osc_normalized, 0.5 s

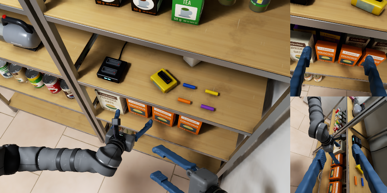R 428 -178 1055, 13 88 -47, 61 30 73, 63. L 586 38 786, 84 21 -49, 24 -97 -1, 124. Camera 280 -268 1722, 39 30 -87, 55 -83 -4

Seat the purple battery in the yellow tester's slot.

[0.357, -0.082, -0.325, 0.352, 0.207, -0.650, -0.01, 0.000, 0.005, -0.019, -0.015, 0.005, -0.007, -0.99]
